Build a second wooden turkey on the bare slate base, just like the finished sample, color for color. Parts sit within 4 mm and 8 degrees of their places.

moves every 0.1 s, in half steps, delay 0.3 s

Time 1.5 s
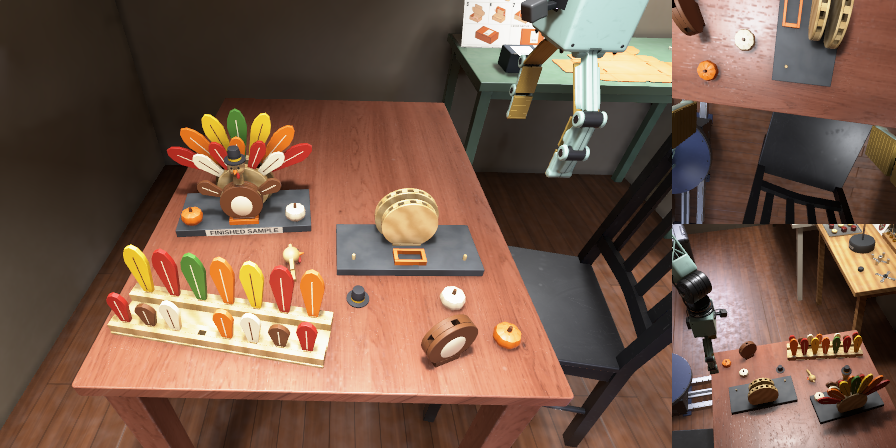C541 R584583397500600500500500600176e643422328

hold
B503500500
B512500500
B525500500
B538500500
B549500500
B556500500
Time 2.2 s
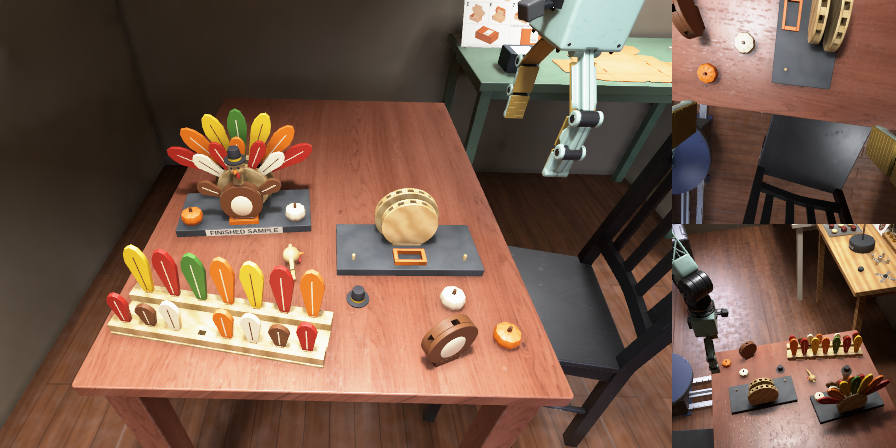C541 R581582397499600500500500600176e641422328

B561500500
B562500501
B562500500
B558500500
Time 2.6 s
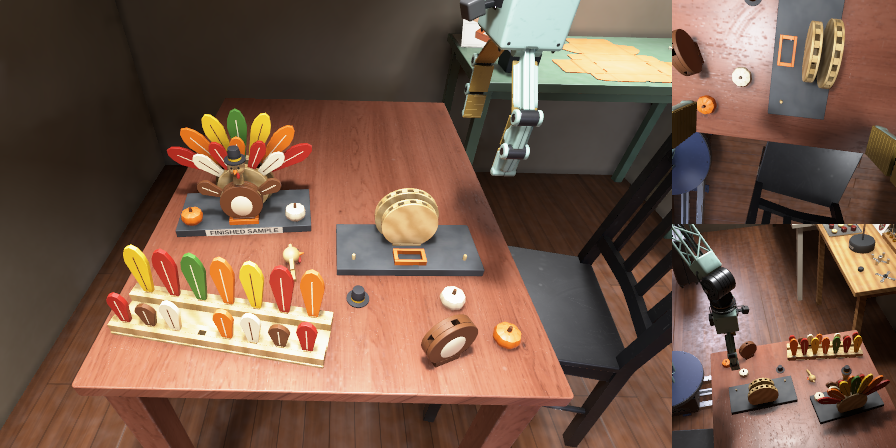C541 R560583397500600500500500600176e623422328

B551500500
B542500501
B531500500
B519500500
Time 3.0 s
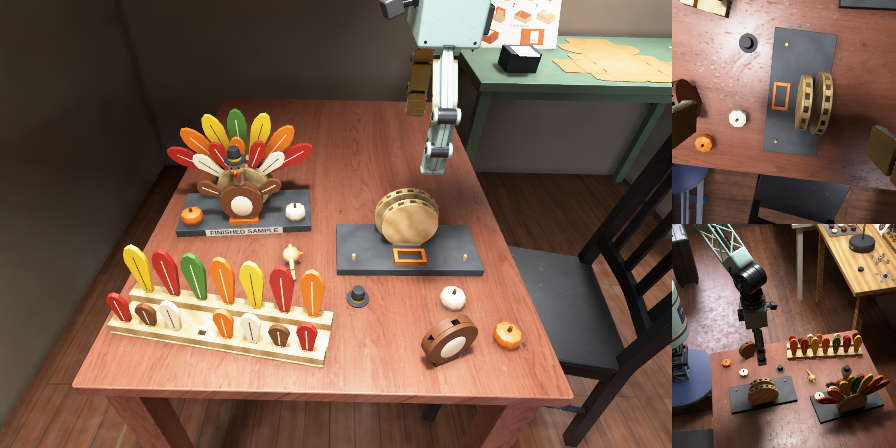C541 R535583396500600500500500600176e597422328

hold
hold
hold
hold
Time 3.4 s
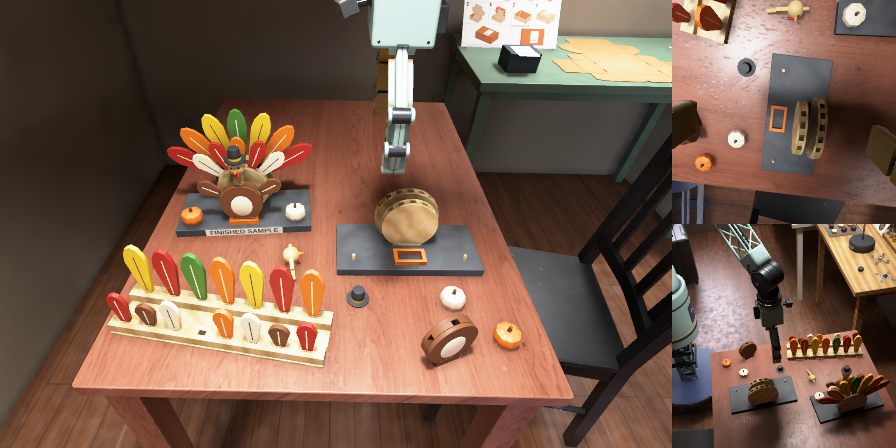C541 R523583396501600500499500600176e583422328

hold
hold
R522512484500500500460
R546524469500500500460
R564536455500498500460
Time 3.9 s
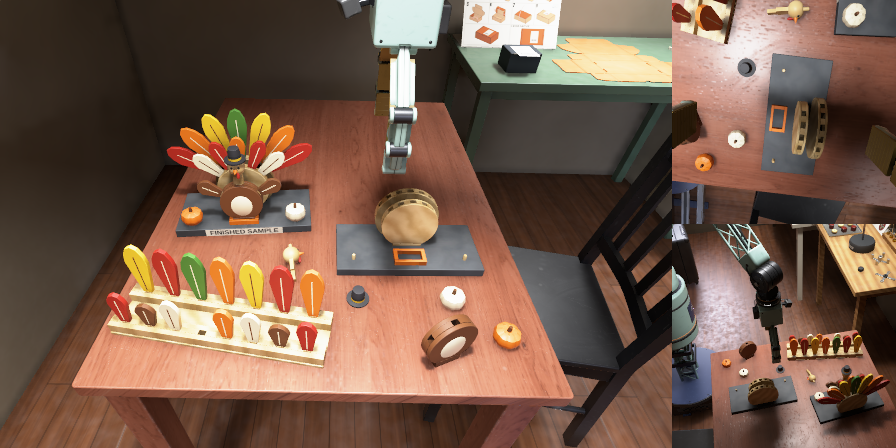C541 R524583396500600500499500600176e583422327

R569542452
R570548450498498499460
R569546452498500499460
R570540450498500499460
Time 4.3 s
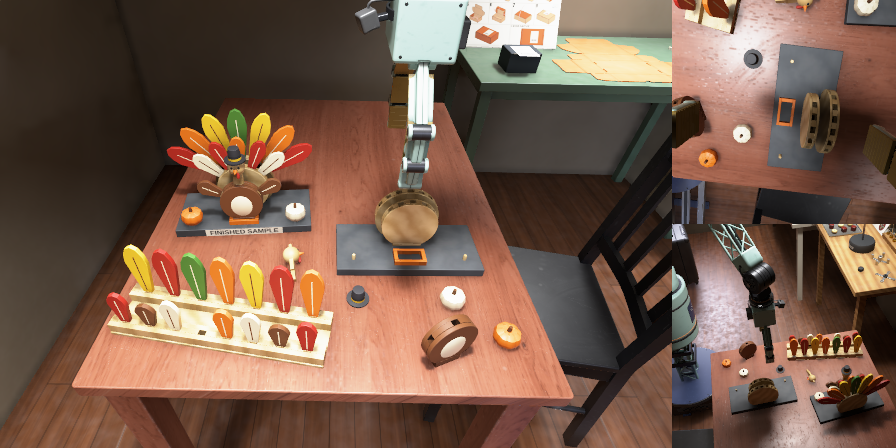C541 R532587391500600500499500600166e586420326

R569532452498498499460
R564518455498498499460
R553508461498500496466
R541502472498500496500
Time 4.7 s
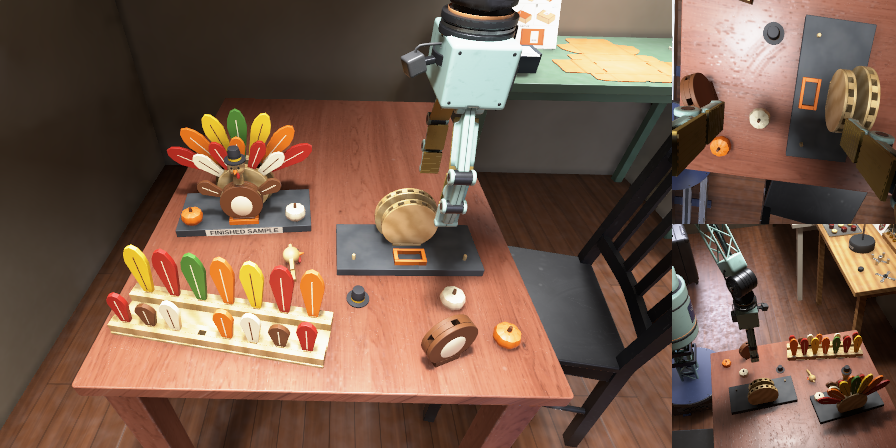C541 R546597381499600501498499600124e590417325

R527502481
R516502490
hold
R500500500
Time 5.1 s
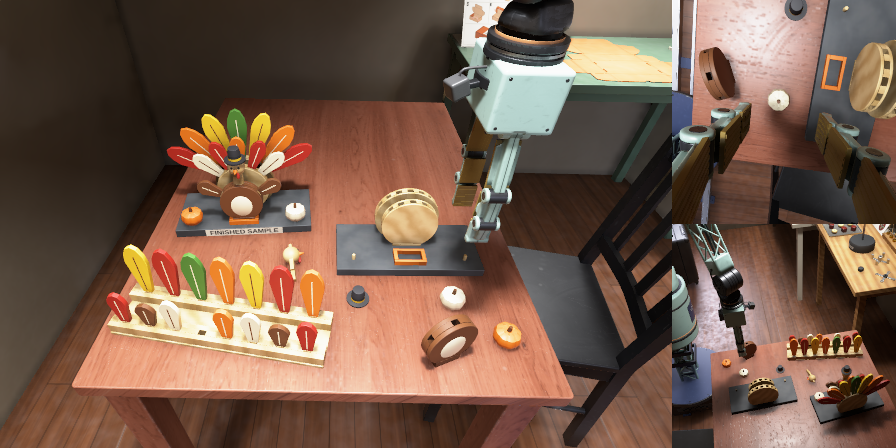C541 R558599372499600501498499600076e595414322

hold
hold
R500508500e500508500
R500520500e500520500
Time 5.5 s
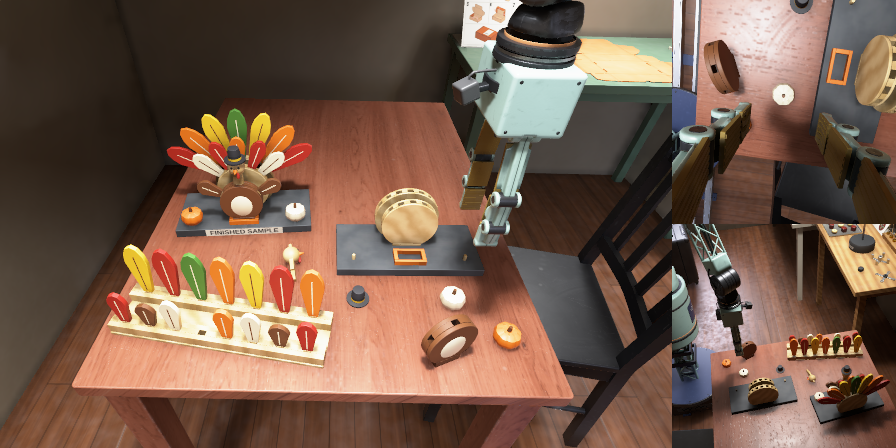C541 R560600371500600500497500600076e596414322

R500534500e500534500
R500546500e497544503
R500556500e495550509
R500552500e498548506
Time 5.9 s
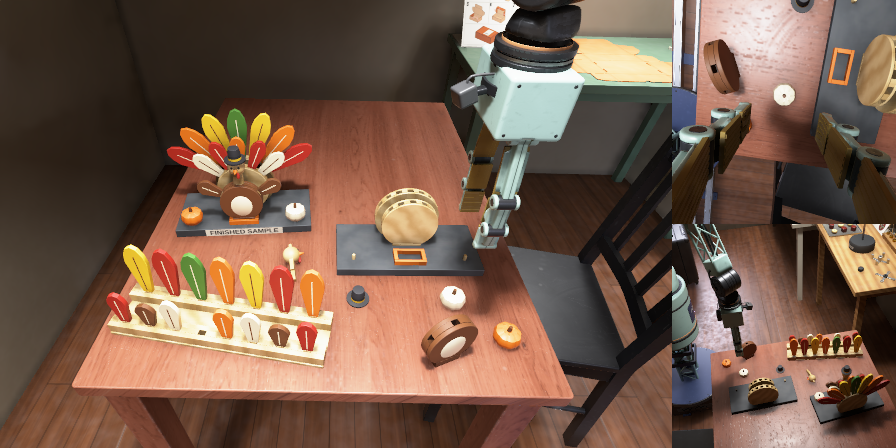C541 R560601371500600500497500600076e595415322

R500544500e500544500
R500540500e503542497
R500544500e500544500
R500546500e500544500
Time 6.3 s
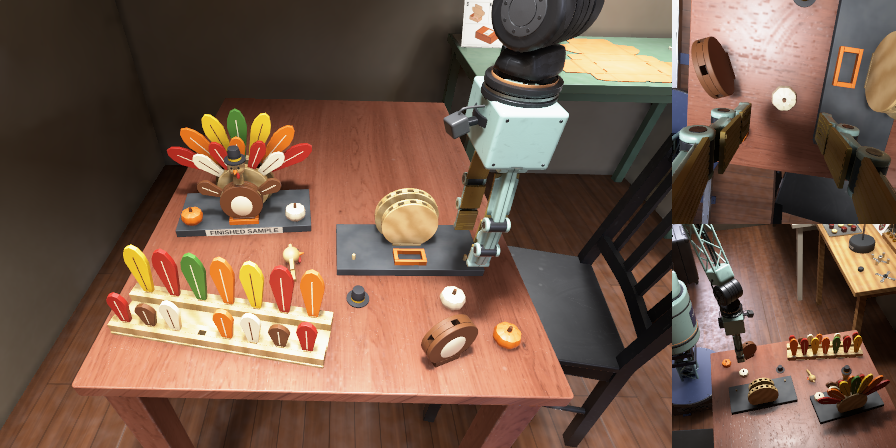C541 R560612371500600500497500600076e595425324

R500544500e500544500
R500542500e501542498
R500540500e501542498
R500542500e501542498
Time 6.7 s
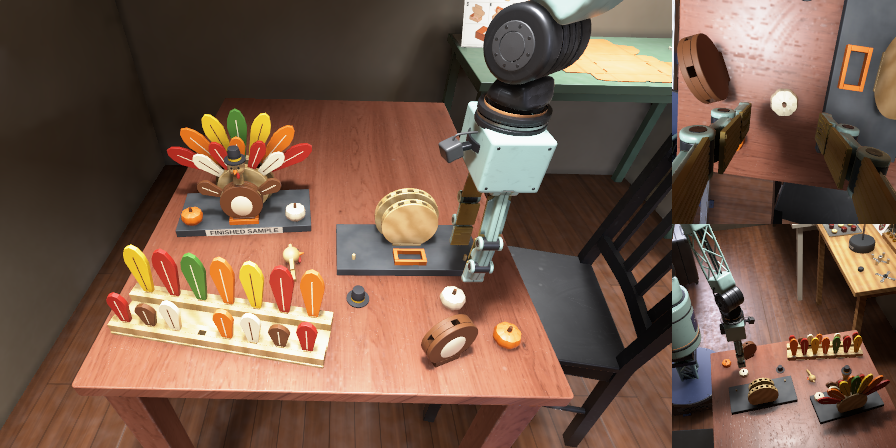C541 R560621371500600500497500600076e595434324

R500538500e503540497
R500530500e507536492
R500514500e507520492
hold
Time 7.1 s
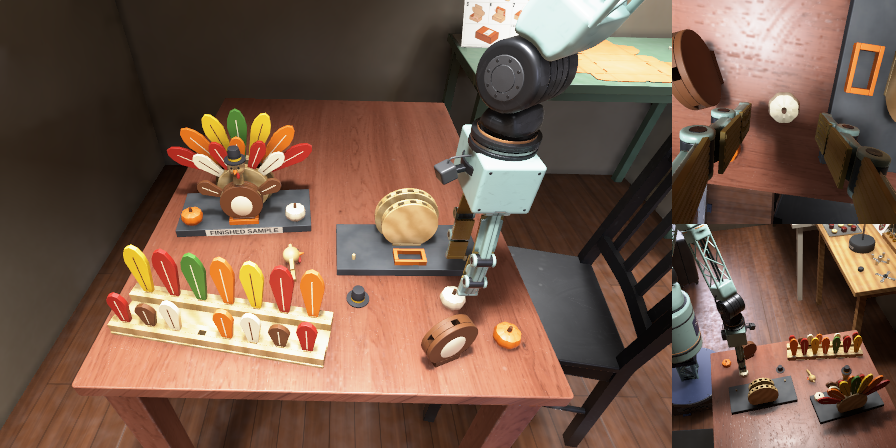C541 R560630371500600500497500600076e595443323

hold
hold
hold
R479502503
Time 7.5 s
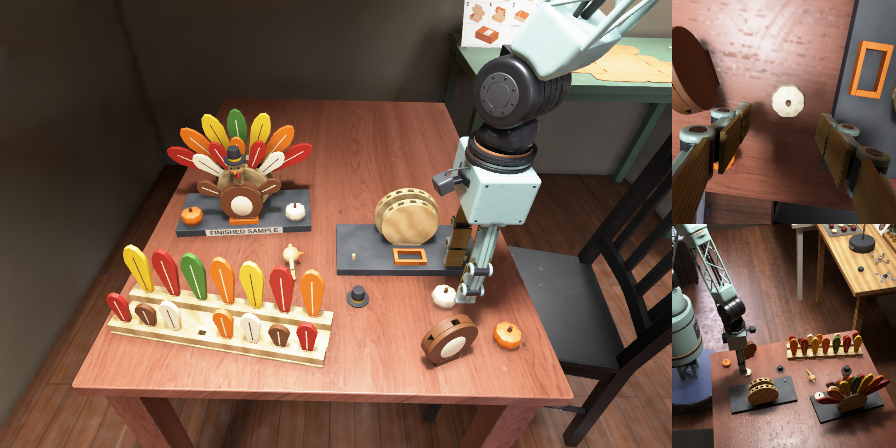C541 R560633371500600500497500600076e596448322

R457502507
R445504508
R452502506
R461502505
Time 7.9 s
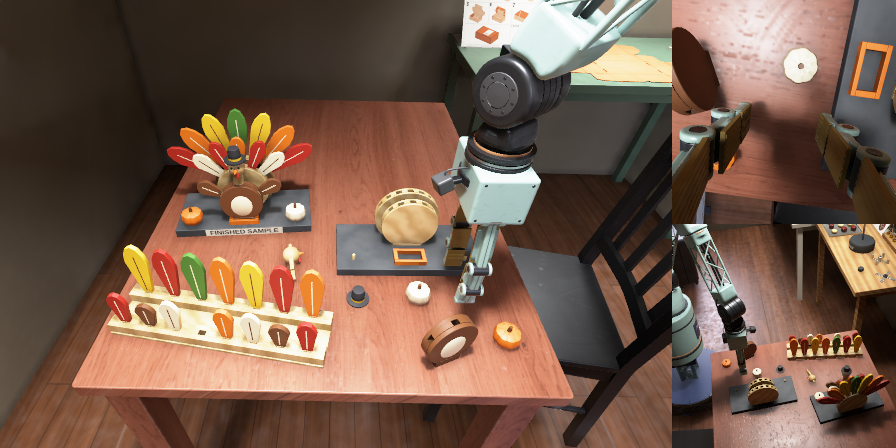C541 R558634371500600500497500600076e595448322

R472500505
R485502502
hold
hold
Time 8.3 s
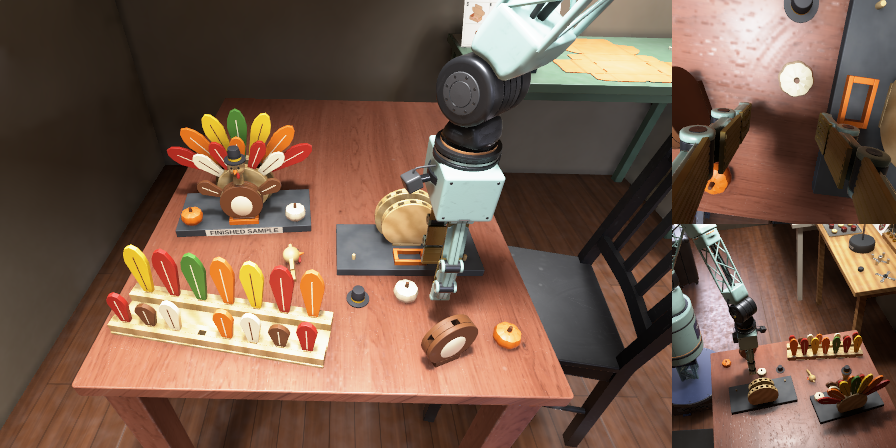C541 R548634373501600500497500600076e589451323

hold
hold
hold
R487476502500500500483
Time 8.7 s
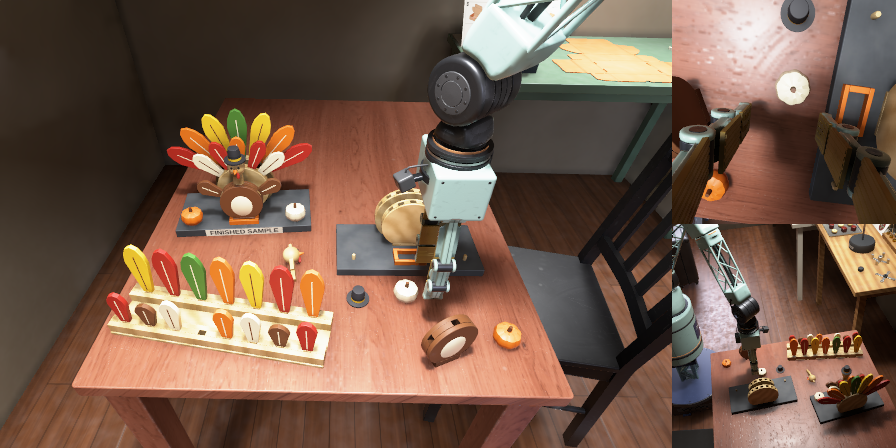C541 R546634373501600500497500600076e588451323

R475460504
R461472505500498500500
R457508507
R468528506
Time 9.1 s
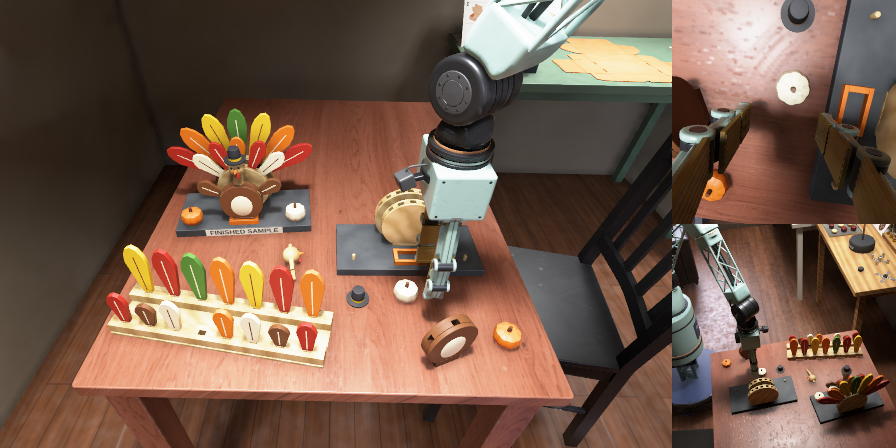C541 R546633373500600500497500600076e588451322

R487530502
R499518502500500503500
hold
hold
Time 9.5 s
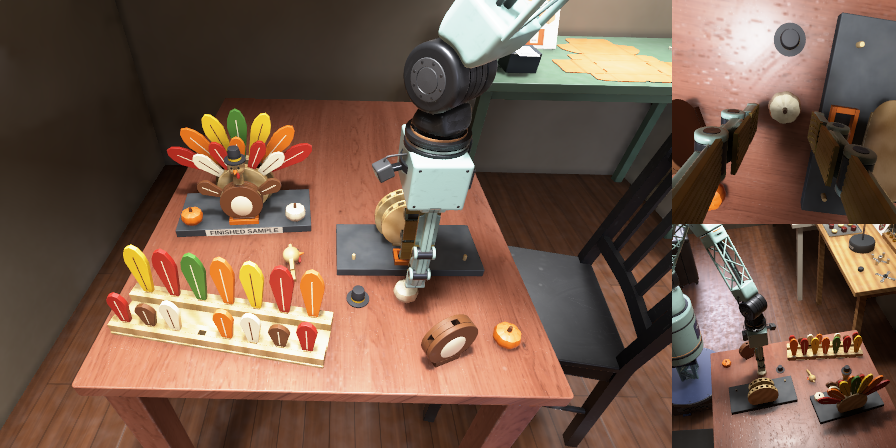C541 R538632375501600500497500600059e585452322

hold
R501522498
R501542498
R500554500
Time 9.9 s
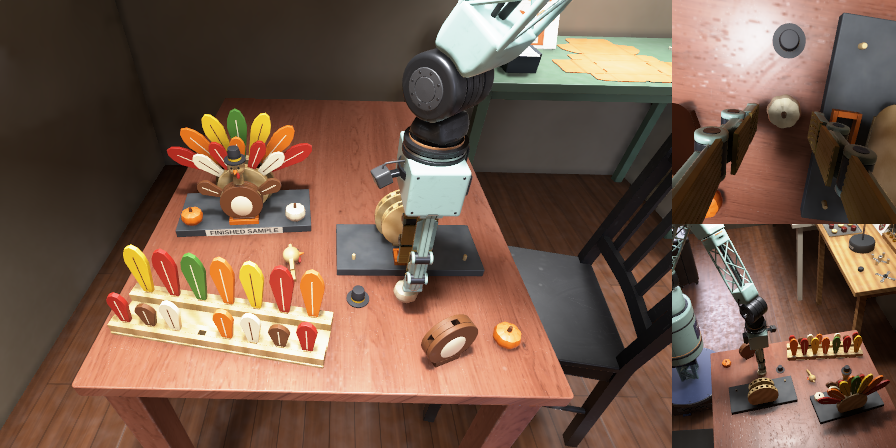C541 R538634375500600500497500600059e584454323

R500550500
R500542500
R500534500
R500516500
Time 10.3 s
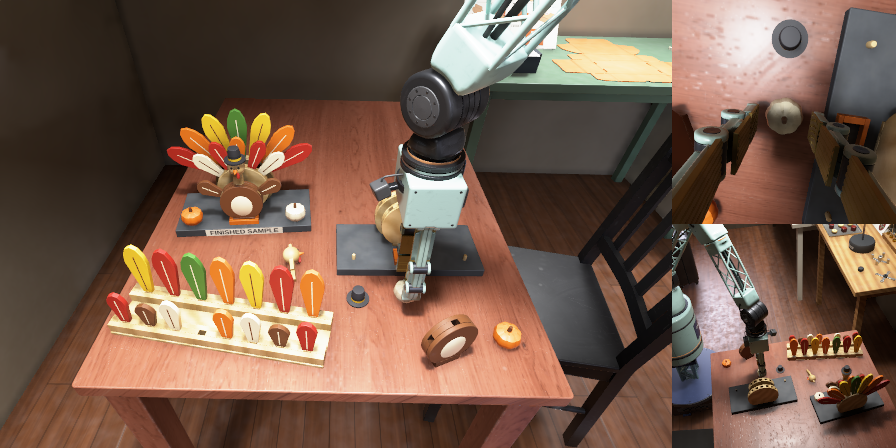C541 R538641375500600499497501600059e581457327

hold
hold
R500500500502502501474
hold
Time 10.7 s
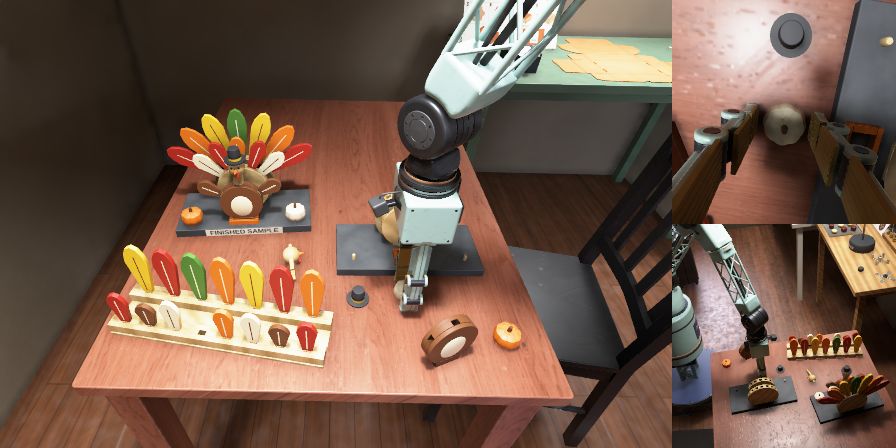C541 R538648375500600500497500600059e578461330

R500500500500500500500
hold
hold
hold
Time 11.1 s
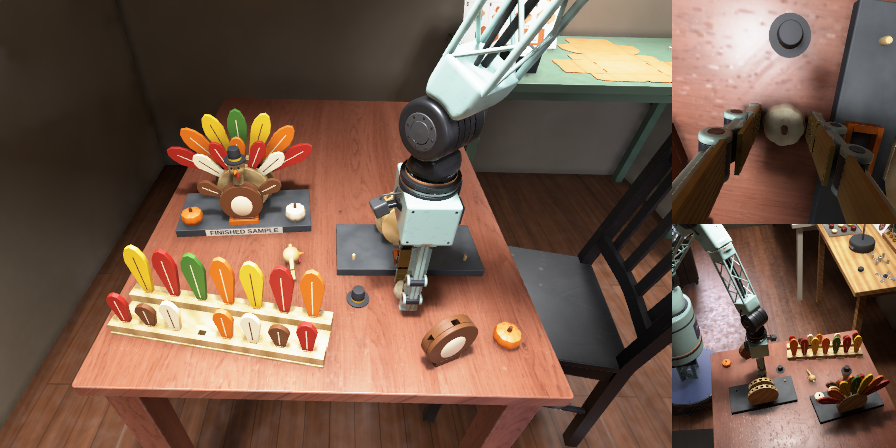C541 R538648375499600500498500600048e578461330

R500496500
R503472503500502500500
R512448508500506500500
R538438523500512500500
R561446540500520500500
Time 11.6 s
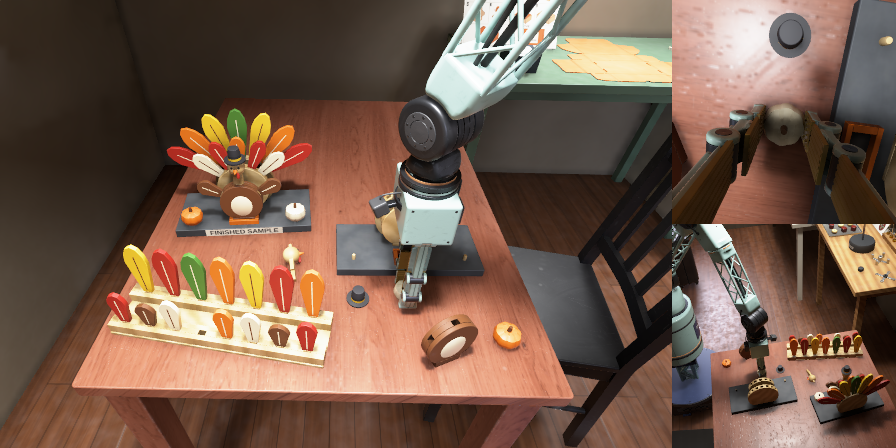C541 R538648375500600500497500600044e578461330

R580458551498526499500
R584468555498528499500
R586478557500526497500
R583486554501526496500
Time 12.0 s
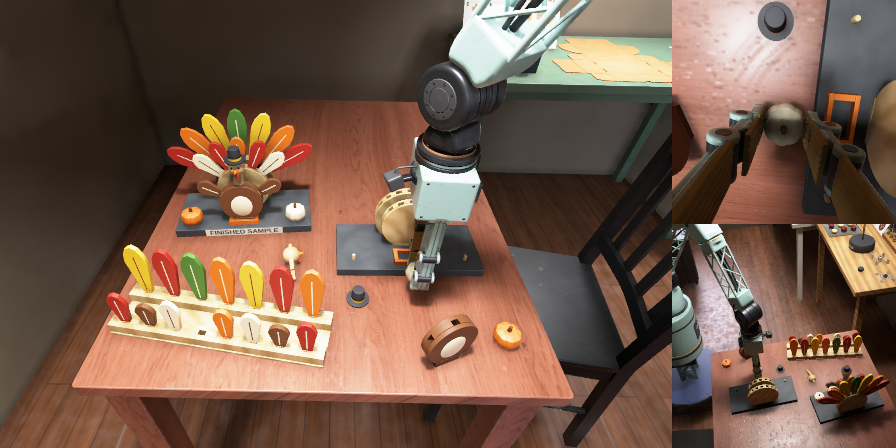C541 R545637379499600501505499600044e587454327

R573500548501522496500
R558514537501516496500
R536524523501510496500
R516528509
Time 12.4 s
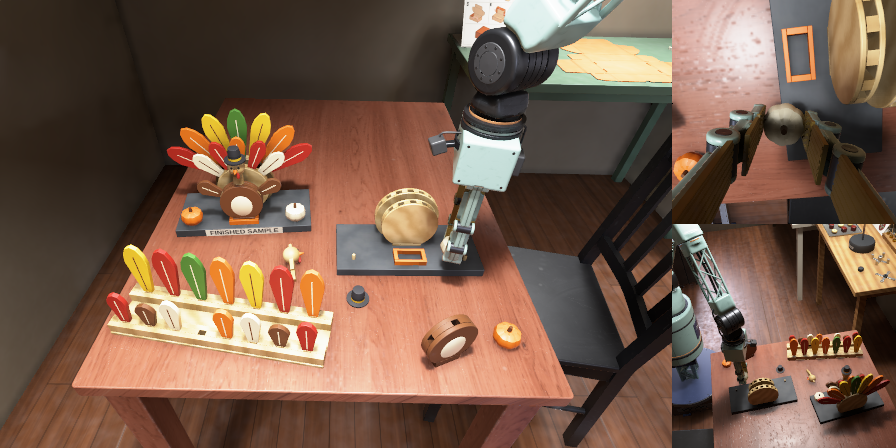C541 R562631390498600499525501597044e600451331

R506520502
hold
hold
hold
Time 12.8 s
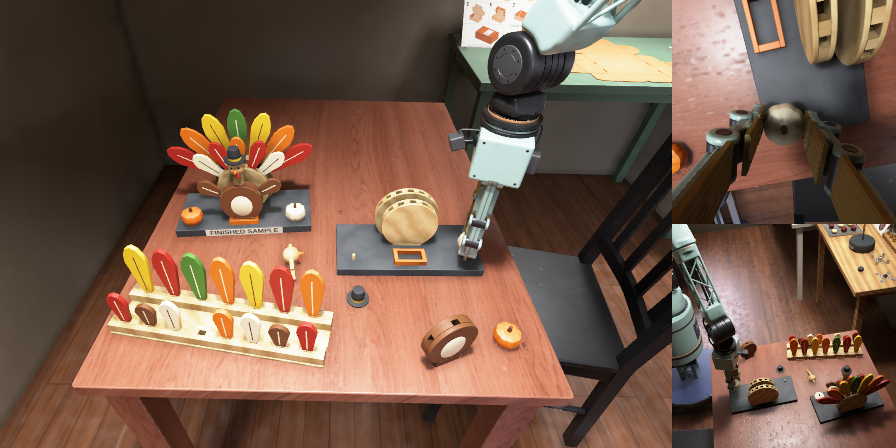C541 R570635396499600499533501594044e603454337

R498510499
R498520499
R497524500
R497518500
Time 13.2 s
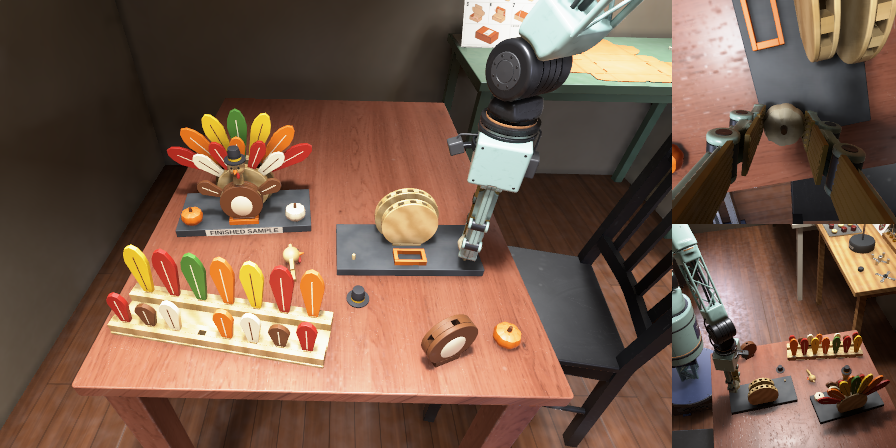C541 R571636396500600500533500595044e602454337

R499518502
R500520500
R500516500
R501506498
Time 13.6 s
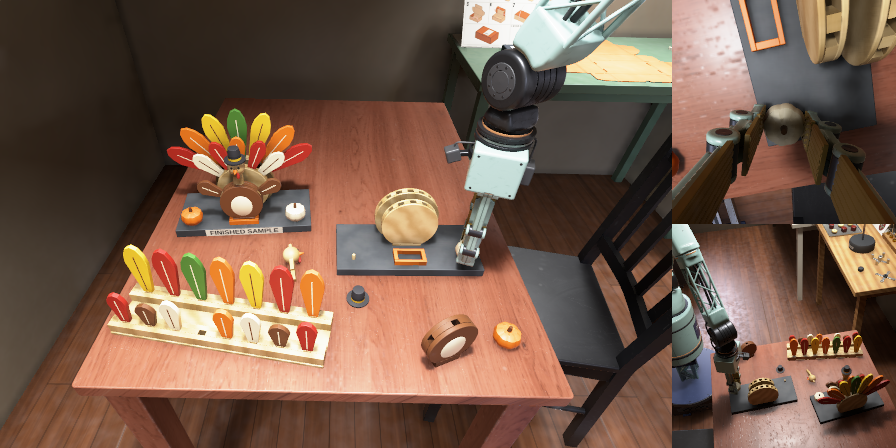C541 R570640396500600500533500595044e601456340

hold
hold
hold
hold
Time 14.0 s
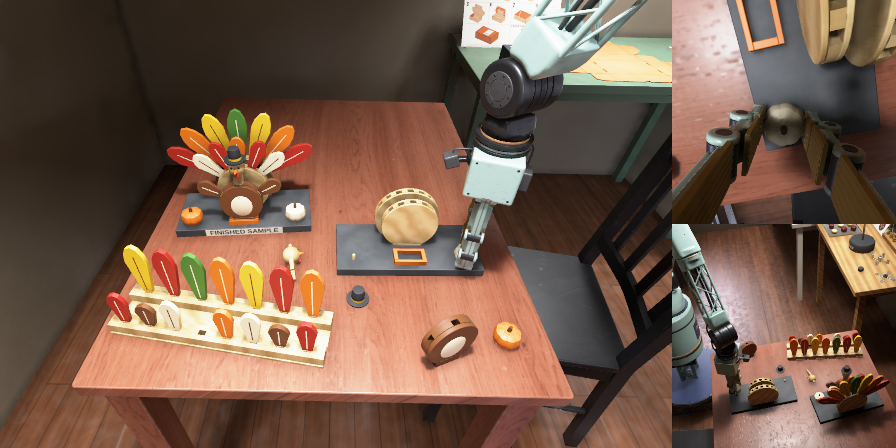C541 R570643396500600500532500595044e600458341

R498502499500500500520
hold
hold
hold
hold
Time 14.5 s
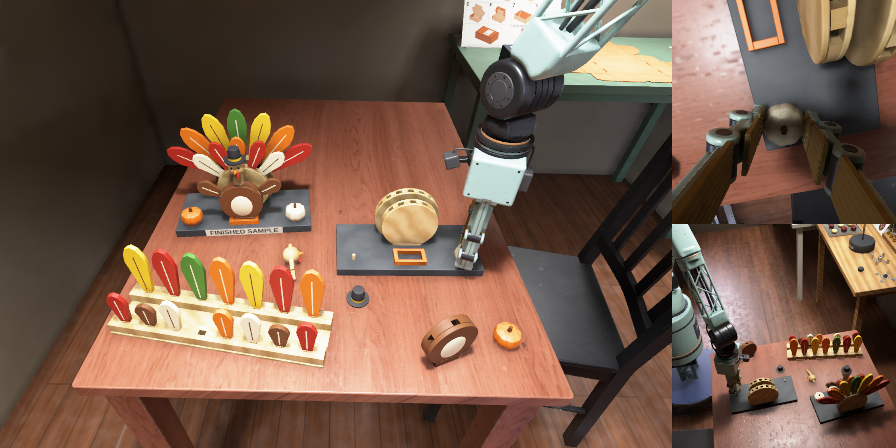C541 R570643396500600500532500595044e600458341

hold
R502484501
R502454501
R502432494500496500500
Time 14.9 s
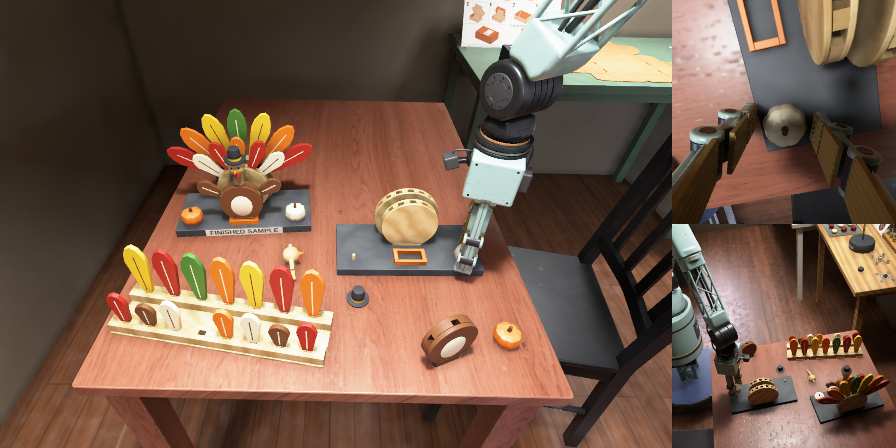C541 R570643396500600500532500595064e600458341

R503430484500488503500
R506446468499478504512
R511462454498468506500
R512480447496462507500
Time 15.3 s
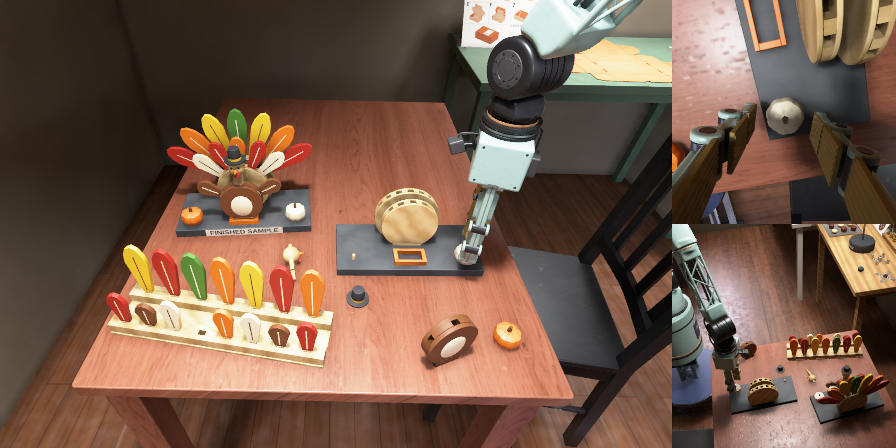C541 R571633395499600500530500595064e603453336

R512488447496462507500
R511492451496462507500
R511494451495462506500
R511498454495464506500
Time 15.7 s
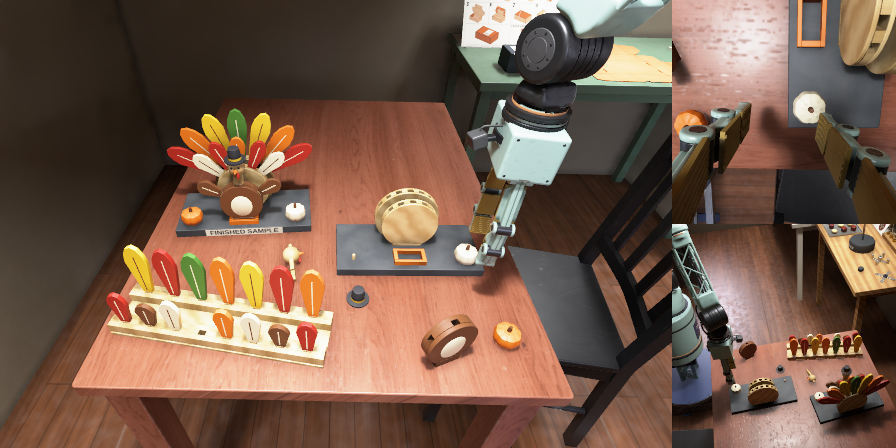C541 R573626386495600500508501600076e608446327

R510500453496464507500
R510500453496462507500
R510498453496462507500
R512500452495462506500
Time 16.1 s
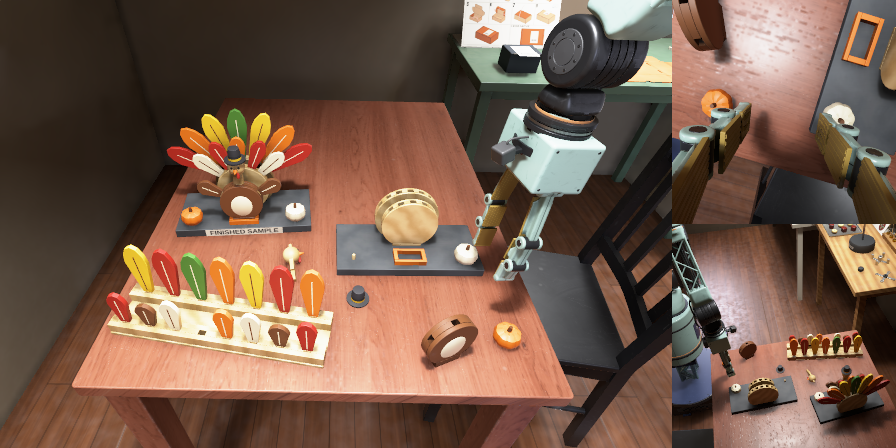C541 R575625376491599496481502598076e612442322

R511504451495464506500
R512506450496464507500
R512510447498464506500
R512514450498466506500
